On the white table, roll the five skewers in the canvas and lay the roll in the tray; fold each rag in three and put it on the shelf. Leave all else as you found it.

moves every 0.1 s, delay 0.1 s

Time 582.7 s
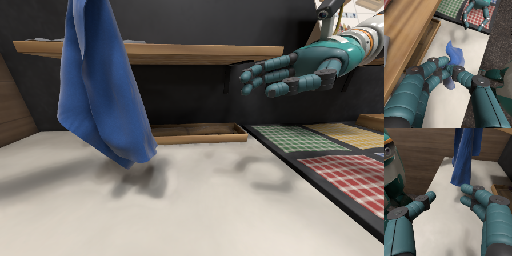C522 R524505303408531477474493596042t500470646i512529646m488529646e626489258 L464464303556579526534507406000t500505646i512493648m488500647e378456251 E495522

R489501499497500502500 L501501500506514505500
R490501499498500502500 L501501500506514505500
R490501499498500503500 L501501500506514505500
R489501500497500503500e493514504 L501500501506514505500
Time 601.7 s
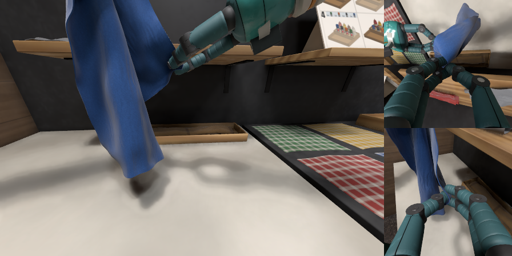C522 R497494309419549531529489595000t500495646i512503648m488501646e604426266 L472464305533591527406528521000t500505646i512493648m488500647e395453267 E495522

R523488505501496488500 L510501504502499501500
R522487505502496488500e508490483 L510501504501499501500
R521487505502496488500e511497486 L511502505501498500500
R522487507502496487500e509499489 L512503506502498500500
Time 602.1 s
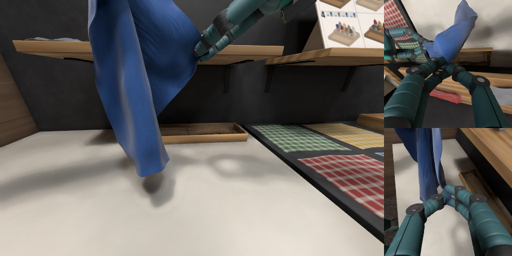C522 R507489311427563527520482596000t500496645i512502648m488502646e608422258 L477464307532590530406527520000t500505646i512493648m488500647e399452270 E495522

R522486507502496487500e509501491 L512503506
R521486506502496488500e508501492 L512502506502499501500
R521486506502497488500e504498493 L513502507502499501500
R520486507503497488500 L513504508502498500500
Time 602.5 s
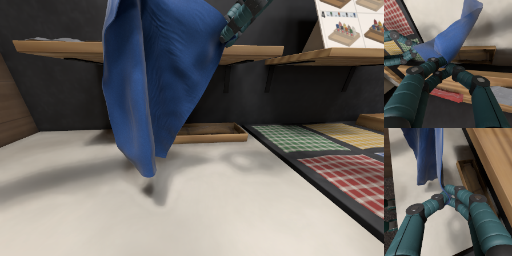C522 R516484314437573526512476596000t500496645i512502648m488502646e611422254 L482466310530590532405525519000t500505646i512493648m488500647e403452272 E495522

R519484508503497488500 L514504508
R519485508503497488500 L514504508501498500500
R519485508504497488500 L515503509502498501500
R519485509505497488500 L516503509
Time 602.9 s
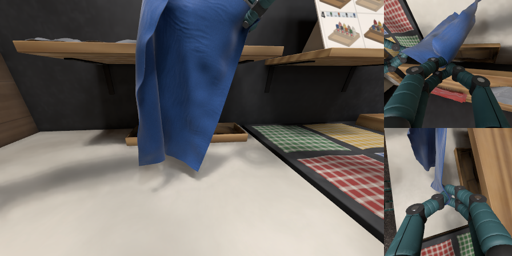C522 R526477318451583527501470595000t500496645i512502648m488502646e611420252 L489468314529589535404524517000t500505646i512493648m488500647e409451275 E495522

R518484509505497488500e498497499 L516504509502499500500
R517485509505498489500 L515505510502499500500
R514489507504499491500 L512503508
R508492504502499494500 L508501505501499500500
